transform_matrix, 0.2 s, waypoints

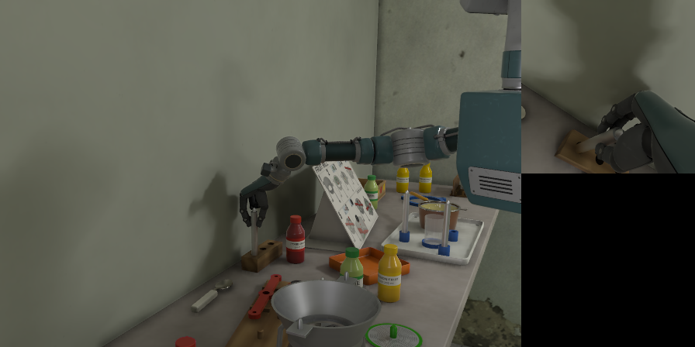R 660 179 127, 0 -1 -100, 93 37 -1, 10, tips 15 32 124, 24 58 125, 6 58 125, -10 40 60, -21 40 54. Base. Camera -404 1024 540, 76 -62 -20, -63 -77 -1
matrix: -0.369 0.929 -0.004 0.660 0.929 0.369 -0.006 0.179 -0.004 -0.006 -1.000 0.127; gripper: 0.010; thumb: 0.015 0.032 0.124; index: 0.024 0.058 0.125; middle: 0.006 0.058 0.125; ring: -0.010 0.040 0.060; little: -0.021 0.040 0.054
base: 0.000 0.000 0.000

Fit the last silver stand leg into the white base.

matrix: -0.369 0.930 -0.004 0.660 0.930 0.369 -0.006 0.179 -0.004 -0.006 -1.000 0.130; gripper: 0.000; thumb: 0.016 0.042 0.122; index: 0.023 0.053 0.123; middle: 0.006 0.053 0.123; ring: -0.010 0.040 0.059; little: -0.021 0.040 0.053
